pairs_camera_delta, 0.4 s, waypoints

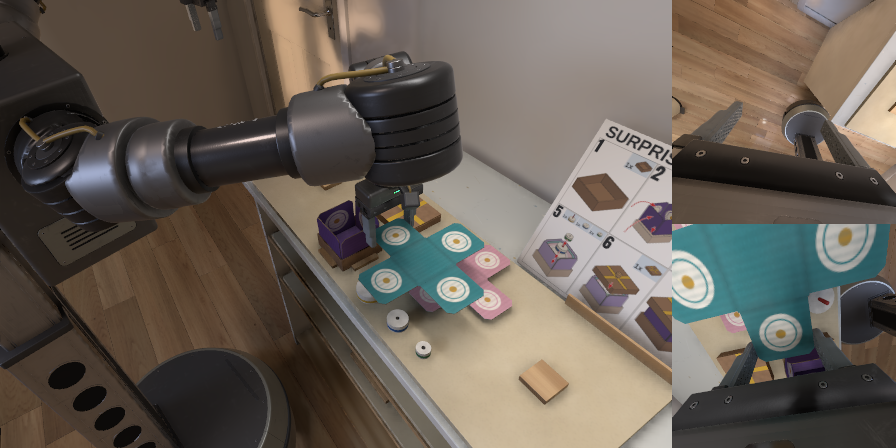R 100 11 828, 10 74 67, -85 41 -32, 74. L -347 -522 1207, 10 73 67, 66 46 -59, 110. Camera 693, -10 -73 -67

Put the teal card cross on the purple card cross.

R: position x=-98 y=-76 z=+76 rotation rx=+0.1 ry=-0.3 rz=+0.1 grip=-8 | L: position x=+0 y=+0 z=+0
